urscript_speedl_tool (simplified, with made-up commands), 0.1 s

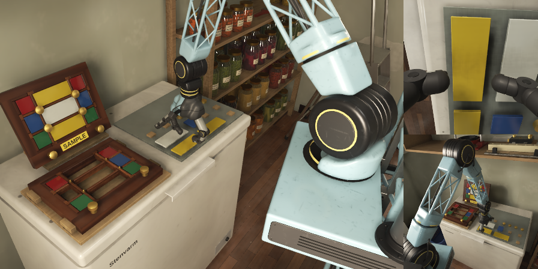R -24 744 1016, -2 100 1, -79 -2 61, 47, tips 0 -36 158, 30 119 162, 0 34 161, -30 124 157. Base. Camera 1649, 2 58 81, 100 -4 0

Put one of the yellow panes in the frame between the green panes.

speedl(in_tool([0.000, 0.000, 0.000, 0.00, 0.00, 0.00]), a=5)
rq_move(176)
set_thumb([0.000, 0.000, 0.000])
set_index([0.000, 0.020, -0.022])
set_middle([0.000, 0.000, 0.000])
set_ring([0.000, 0.000, 0.000])
set_base([0.000, 0.000, 0.00])
